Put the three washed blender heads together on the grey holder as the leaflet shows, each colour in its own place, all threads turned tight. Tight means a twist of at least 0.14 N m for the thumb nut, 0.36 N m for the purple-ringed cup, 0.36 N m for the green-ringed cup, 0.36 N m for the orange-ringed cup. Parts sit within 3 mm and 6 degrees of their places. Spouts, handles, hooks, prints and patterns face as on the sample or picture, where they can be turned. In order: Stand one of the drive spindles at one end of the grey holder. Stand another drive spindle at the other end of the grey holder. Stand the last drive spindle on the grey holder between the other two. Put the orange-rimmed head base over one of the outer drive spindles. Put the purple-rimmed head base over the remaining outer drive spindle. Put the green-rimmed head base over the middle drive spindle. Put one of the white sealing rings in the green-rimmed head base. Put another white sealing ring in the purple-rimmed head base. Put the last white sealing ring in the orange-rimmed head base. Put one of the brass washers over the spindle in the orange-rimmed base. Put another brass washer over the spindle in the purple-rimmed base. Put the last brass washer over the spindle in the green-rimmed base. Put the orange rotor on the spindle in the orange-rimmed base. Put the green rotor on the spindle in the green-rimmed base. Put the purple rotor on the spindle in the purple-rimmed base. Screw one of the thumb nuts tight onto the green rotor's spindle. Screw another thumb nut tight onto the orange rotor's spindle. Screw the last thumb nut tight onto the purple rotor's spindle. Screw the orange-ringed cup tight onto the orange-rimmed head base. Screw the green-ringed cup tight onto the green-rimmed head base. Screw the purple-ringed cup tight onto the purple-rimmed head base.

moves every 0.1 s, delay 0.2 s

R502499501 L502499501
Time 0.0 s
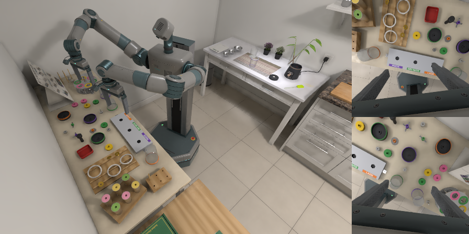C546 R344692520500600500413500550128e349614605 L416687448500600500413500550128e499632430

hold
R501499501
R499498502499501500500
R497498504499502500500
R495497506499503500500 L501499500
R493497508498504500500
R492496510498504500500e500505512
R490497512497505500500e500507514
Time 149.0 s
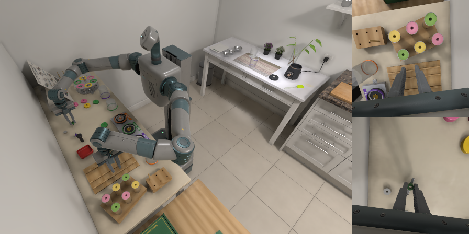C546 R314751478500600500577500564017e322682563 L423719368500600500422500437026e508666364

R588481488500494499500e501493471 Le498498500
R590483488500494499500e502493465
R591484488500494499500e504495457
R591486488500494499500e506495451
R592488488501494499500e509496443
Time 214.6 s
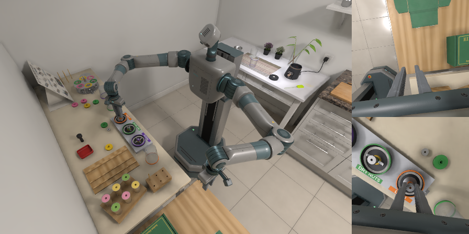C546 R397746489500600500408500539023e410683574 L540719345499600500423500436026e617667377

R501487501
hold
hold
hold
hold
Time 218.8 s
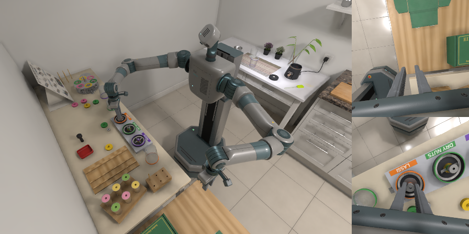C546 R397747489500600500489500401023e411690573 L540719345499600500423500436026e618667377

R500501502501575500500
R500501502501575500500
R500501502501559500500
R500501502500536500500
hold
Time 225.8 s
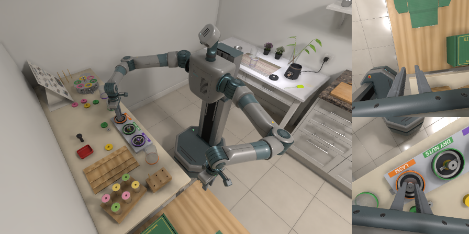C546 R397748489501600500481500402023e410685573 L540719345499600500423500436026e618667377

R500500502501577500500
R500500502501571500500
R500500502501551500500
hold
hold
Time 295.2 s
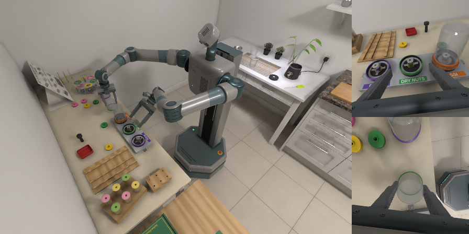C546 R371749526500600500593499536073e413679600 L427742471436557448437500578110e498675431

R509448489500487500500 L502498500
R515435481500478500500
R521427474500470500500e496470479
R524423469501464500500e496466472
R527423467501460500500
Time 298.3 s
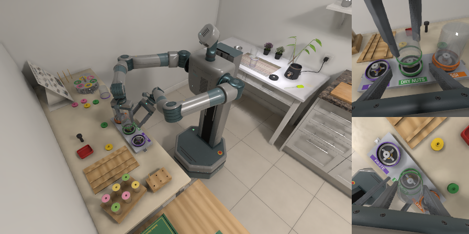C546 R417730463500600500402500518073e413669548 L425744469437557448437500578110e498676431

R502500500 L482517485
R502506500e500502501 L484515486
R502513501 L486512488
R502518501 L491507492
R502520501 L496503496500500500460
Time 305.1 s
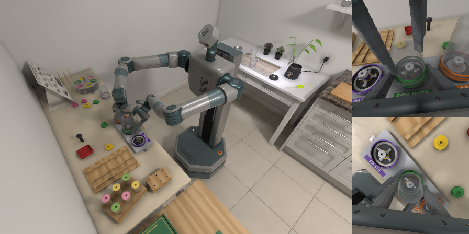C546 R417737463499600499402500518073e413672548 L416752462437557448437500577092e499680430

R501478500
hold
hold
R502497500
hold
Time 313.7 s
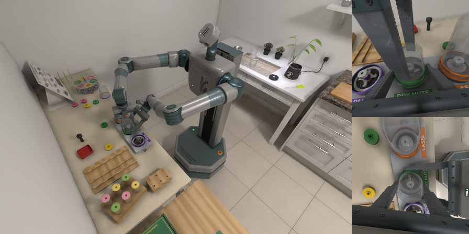C546 R417740463500600500599500511073e413673548 L416752462437557448437500578092e499680430

R502501500500576500500
R502501500500575500500
R502501500500575500500
R502501500500575500500
R502501500500576500500
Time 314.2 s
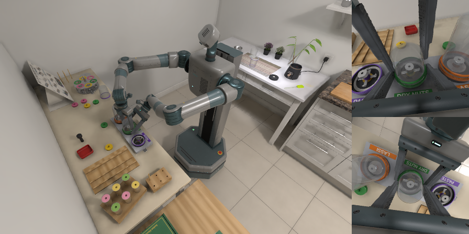C546 R417741463500600500567500426073e413673548 L416752462437557448437500578092e499680430

R502501500500576500500
R502501500500572500500e500500500
R502501500500552500500 Le501505499
R502501500500530500500
hold
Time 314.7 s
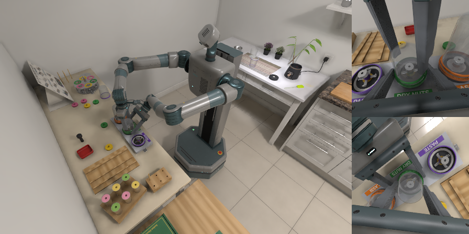C546 R417741463500600500473500404073e413672548 L416752462437557448437500578092e499680430

L502500499
hold
hold
R500501500500505500525 L502500499500496500518
hold
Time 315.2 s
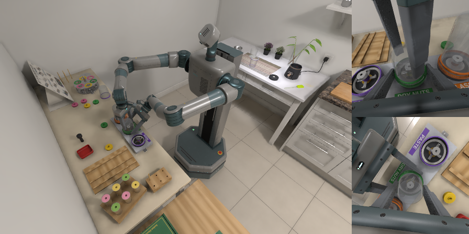C546 R418741463500600500460500408073e413673548 L416752463435557450440500580092e500680429

L501498499
R501498500
R502496500 L503497500
R502490500 L508493504
R501480500 L515487510
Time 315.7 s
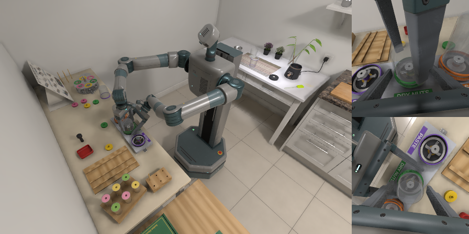C546 R417741464501600500456500410098e413673548 L416752462436557448437500578110e499681430

R500463502500498500500 L526476519
R497448506500495500507 L534464524500501501500
R489439519500486500500 L535446515500504501500
R479438533500477500500 L531435498500509500500
R469449547500467500500e496477541 L531444475500518500500e541446444
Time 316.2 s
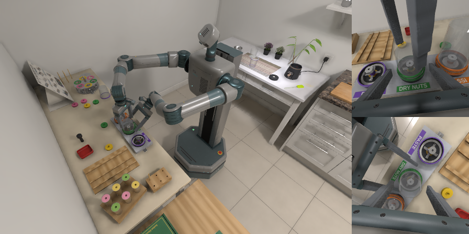C546 R416727465501600500461500408105e412666550 L425742469435557449438500579110e499674429

R463461555500460500500 L534464458500526500500
R458475562500455500500 L538492447500531500500
R455483566500451500500 L542516442500534500500
R453491571500449501500 L541530446500533500500
R451494573500447501500 L539534452500530499500e604528429
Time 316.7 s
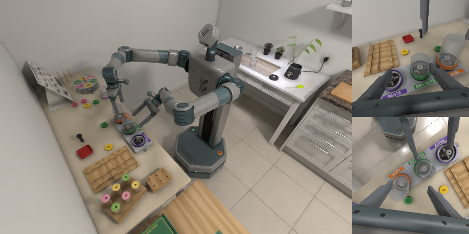C546 R403712484501600500507500400105e411660570 L436729456424557470463500593110e524660401

R451499574500447501500 L533529463500524499500e590534448
R451504573501447500500 L526522472500518500500e573534464
R451510573501448500500 L516514482500511501500e548526479
R451514572501448500500 Le525515490
R452519571500448501500e508511539
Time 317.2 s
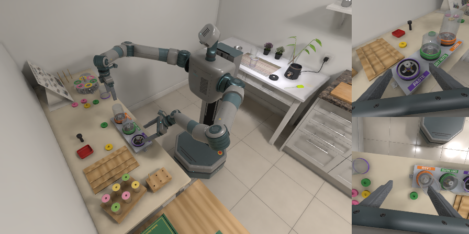C546 R383712513501600500571499430105e412663593 L449740440418558498498500600110e557671380

R452522571500448501500e509510536 L502500500500501500500
R453524571500449501500
R454524570500450501500
R457523564500453501500
R461520558500457501500
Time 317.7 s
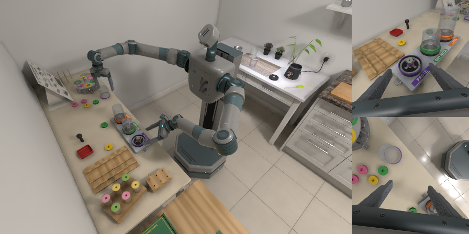C546 R361721544501600500600499500105e415668607 L451742438418557501502500600110e560673379

R469516546501465501500
R478511534501474501500
R487506521501484501500
hold
hold
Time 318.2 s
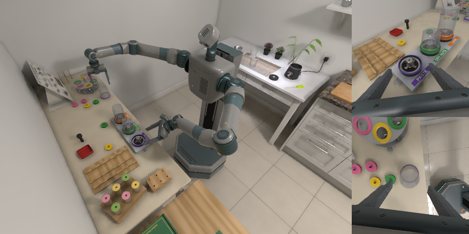C546 R348728561501600500590499543105e416671611 L451742438418557501501500600110e560673379

hold
L501499500
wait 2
R502504498
R502510497
R502517497
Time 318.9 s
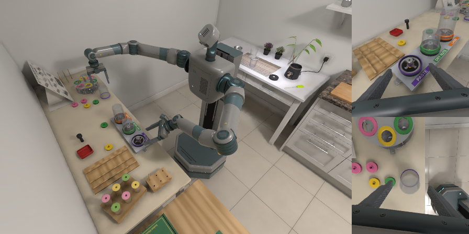C546 R347728563500600500588500547105e416671611 L450742438418557501501500600110e560673379

R502520498
R502522499
R502522500
R502522500
R502519500
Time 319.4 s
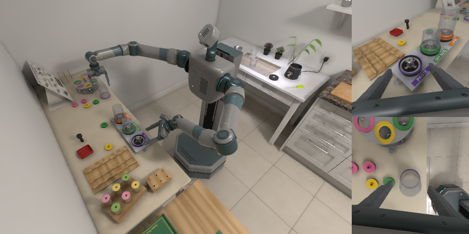C546 R347736562500600501588499547105e416674612 L450742438418557501501500600110e560673379

R502514500
R502507500499500501460
R501502500499500501460
R502499500500500500460
R502499500500500500490
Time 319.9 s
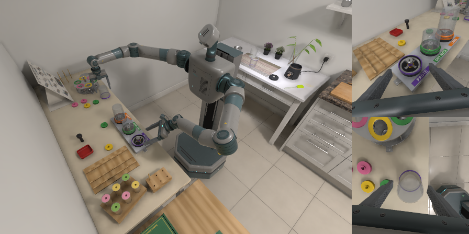C546 R347742562500600500588500547074e417676612 L450742438418557501501500600110e560673379

R501499500500500500490
R501499500500500500490
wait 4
R502489499
R503479497500498500500
R511464487500492500500e499485495
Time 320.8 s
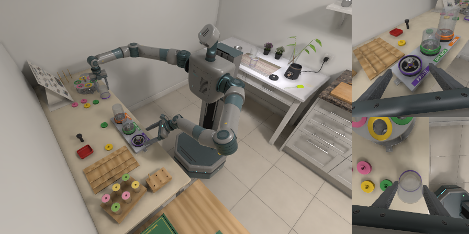C546 R347742562500600500588500547072e417676612 L450742438418557501501500600110e560673379

R520454474500485500500
R531449459500476500500
R540448447500469500500
R545449440500464500500
R547450438500462500500
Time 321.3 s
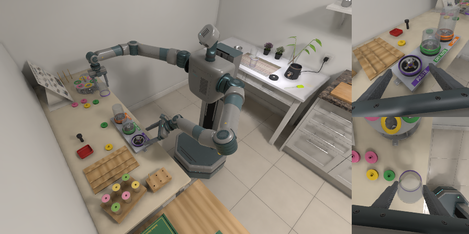C546 R355726551500600500576500566072e416670610 L451742438418557501501500600110e560673379

R548450437500462500500
R548450436500462499500
R549450436500461499500e493468457
R549452435500461499500e497459457
R550457434500460500500e499457454
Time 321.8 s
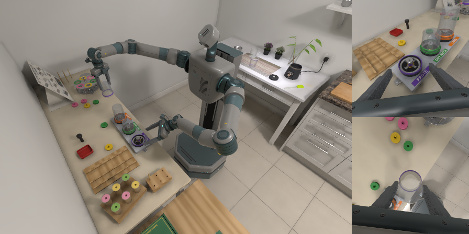C546 R374706526500600500532500595072e413662598 L450742438418557501501500600110e560673379

R552464432500459500500e499467448
R554476429500458500500e499478444
R555488427500456500500e499488439
R555497426500456500500e501493437
R556502426499455499500e503497434
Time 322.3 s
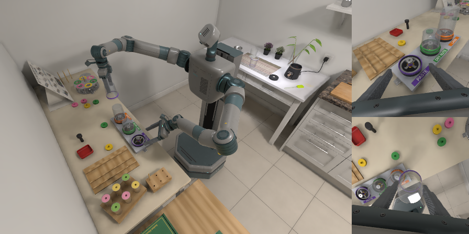C546 R392694501500600500481500598072e413649578 L451742438418557501501500600110e560673379

R556508426499455499500e506500432
R556513427499456499500
R554521428499457500500
R553528430499458500500
R550537433500459500500
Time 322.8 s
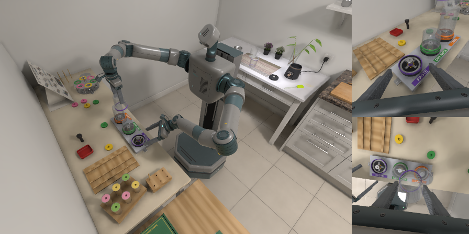C546 R414697471500600500427500569072e415648551 L451742438418557501501500600110e560673379

R548544437499462500500
R542548445499467500500
R535549455499472500500
R525541468499479500500
R517532479499486500500
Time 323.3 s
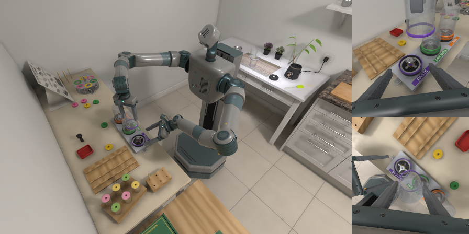C546 R432713445500600501402500522072e421658527 L451742438418557501501500600110e560673379

R510518489
R505509495
hold
hold
hold
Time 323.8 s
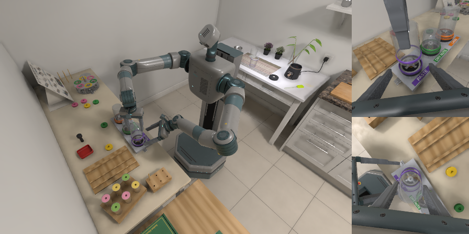C546 R438723438500600500400500506072e424663522 L451742438418557501501500600110e560673379

hold
hold
R500499502
R500499503
hold
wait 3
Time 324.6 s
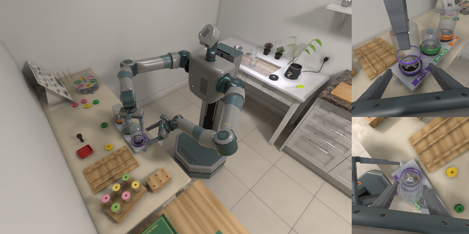C546 R438724438501600500400501506072e423663522 L451742438418557501501500600110e560673379

L494503501e497510500
Re501502497 L488507501e494519502
Re501497498 L481513502e488523504
L476516502e482519507
L474517502e480516508
R500500501 L475517502500500500500e481515508
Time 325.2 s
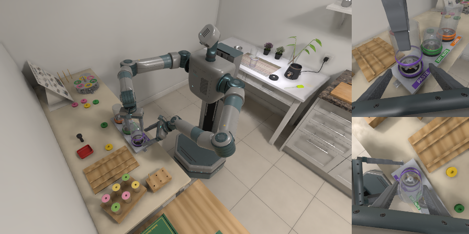C546 R438724438500600500400500506072e423663522 L444746438418557501502500600110e557678380

R500505501 L478515502e483515508
R500513501 L482513501e487517507
R501518501500499501500 L488507501e493513504
R501520502 L493503501500500500460
R501517502 L498500501500500500460
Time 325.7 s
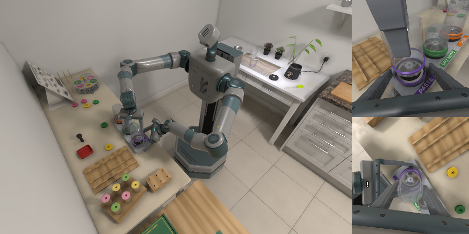C546 R438728438500600500400500506072e423664522 L437752438418557501502500600110e551684383

R501513501 L500500501500500500460
R501510501 L501500501500500500490
R501508501 L501500501500500500490
L501500501500500500490
R500502501
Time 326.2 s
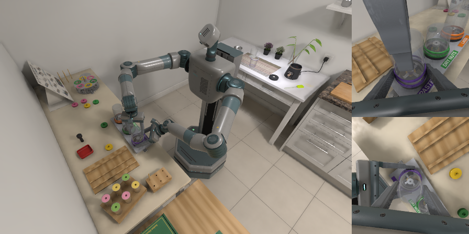C546 R438733438500600500400500506072e423667522 L436752438418557501502500600092e551685383

hold
hold
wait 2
R500500501500524500504
R500500501500547500500
R500500501500565500500
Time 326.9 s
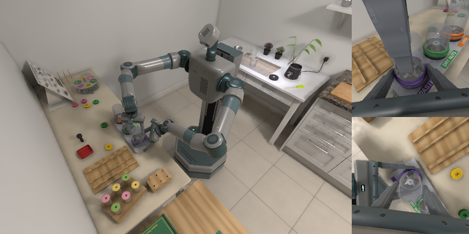C546 R438734438500600500401500517072e423668522 L436752438418558502502500600092e550685383

R501500501500571500500
R501500501500574500500
R501500501500575500500
R501500501500575500500
R501500501500575500500
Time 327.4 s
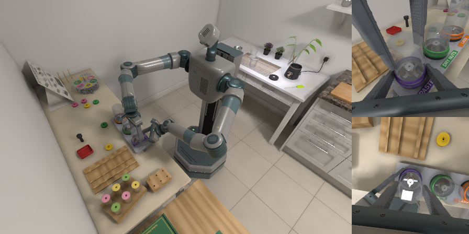C546 R438734438500600500451500587072e423667522 L436752438418558502502500600092e550685383

R501500501500575500500
R501500501500575500500
R501500501500575500500e502495497
R501500501500575500500
R501500501500575500500
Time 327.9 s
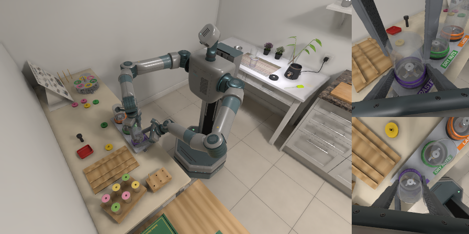C546 R438734438500600500558500581072e423666522 L436752438418558502502500600092e551685383

R501500501500576500500
R501500501500576500500
R501500501500576500500
R501500501500575500500
R500500501500575500500
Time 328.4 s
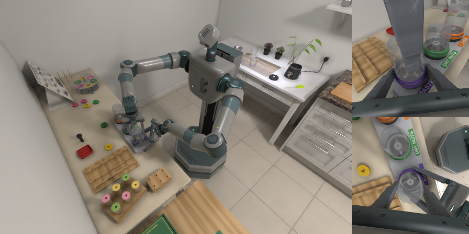C546 R438734438500600500600500490072e423664522 L436752438418558502502500600092e551685383

R500500501500575500500
R500500501500575500500
R500500501500575500500
R500500501500575500500
R500500501500576500500e502494497
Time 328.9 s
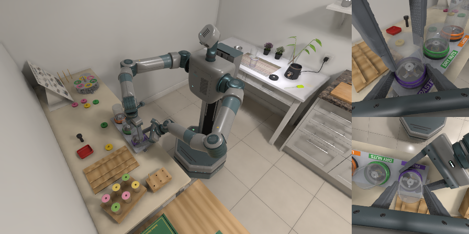C546 R438734438500600500552500414072e423663522 L436752438418558502502500600092e550685383

R500500501500572500500
R500500501500552500500
R500500501500530500500
R501500501500514500504
hold
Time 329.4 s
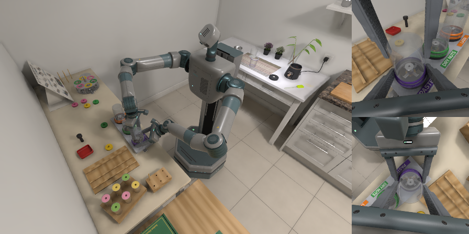C546 R438734438500600500472500404073e424661522 L436752438418557503504500600092e551684383

hold
R501500500499502500504
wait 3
R501500500500502500526 L500500500500497500518
hold
L500499501500498500500
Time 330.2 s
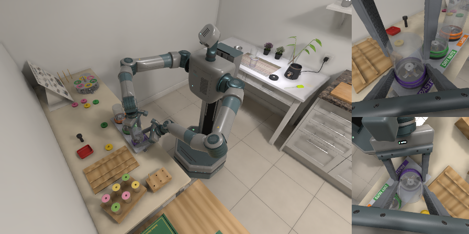C546 R438735438500600500468500405092e424660522 L436752438418558503503500600106e551685383

R501499501
R501494501 L504496501
R500486501 L510492501
R500473502 L520485500
R499458504 L532477500
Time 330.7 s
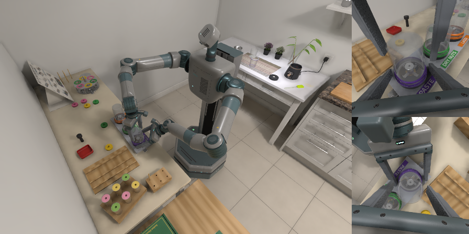C546 R438733438500600500467500406097e424660522 L438751438418558501501500600110e551685383

R493446511500500500512 L542468495
R484438522 L549460488
R476440532 L553455479
R472447538 L554455470e569461485
R473458535 L552459467e572462489
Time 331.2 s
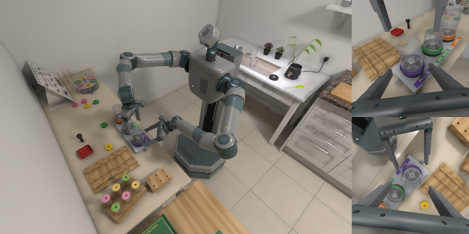C546 R434714443500600500467500406109e423649528 L453739435418557501501500600110e566676377

R479470528 L548465467e571467493
R486481519 L539472472
L530481478
L519488486
R499498503 L511493493
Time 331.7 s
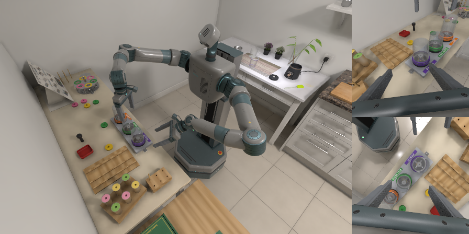C546 R426702453500600500467500406109e420644538 L471726423418557501501500600110e593664374

hold
hold
hold
hold
hold
hold
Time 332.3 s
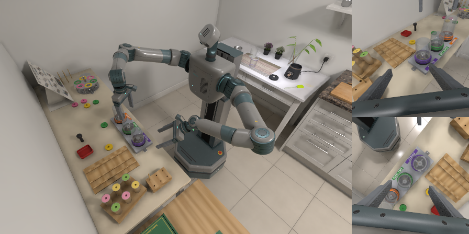C546 R425701454500600500467500406109e420644538 L474724420418558501501500600110e597663375

L499500502
hold
hold
L500499502
hold
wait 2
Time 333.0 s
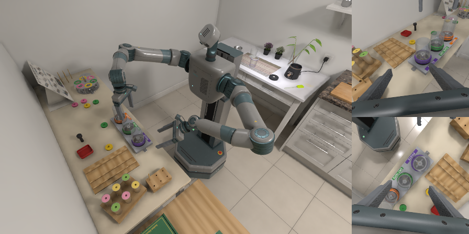C546 R425701454500600500467500406109e420644538 L473724421418558501501500600110e597663375

hold
hold
hold
hold
hold
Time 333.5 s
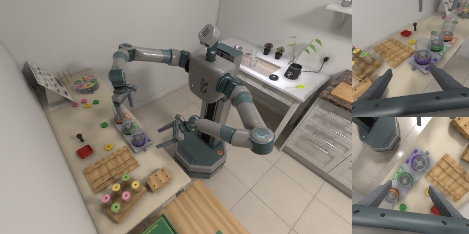C546 R425701454500600500467500406109e420644538 L473724421418558501501500600110e597663375

done
